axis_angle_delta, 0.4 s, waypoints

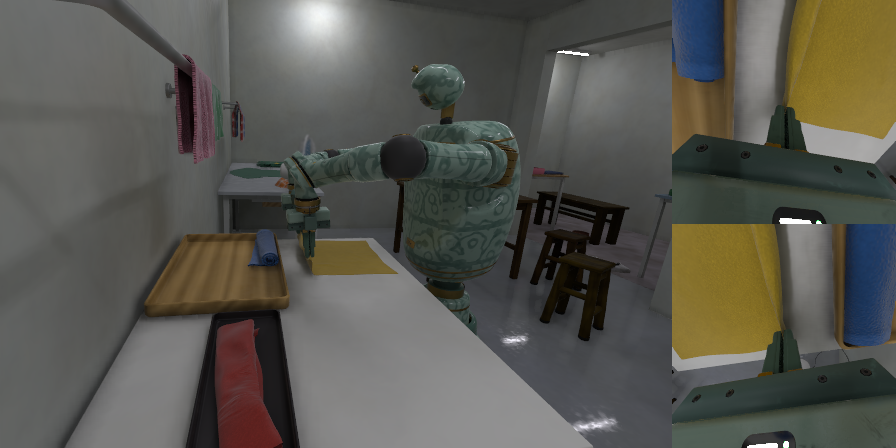R 509 -95 55, -7 2 -100, 100 0 -7, 2. L 511 123 54, -8 -1 -100, -100 -1 8, 2. Base. Camera 661 1030 386, -23 -94 -26, -97 22 6

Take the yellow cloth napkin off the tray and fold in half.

right position: -9.8 0.4 5.4; rotation: -0.03 1.00 -0.06 1.2; gripper: 0.5
left position: -9.7 0.2 5.5; rotation: -0.09 0.99 0.08 1.4; gripper: 0.5
base: 0.0 0.0 0.0
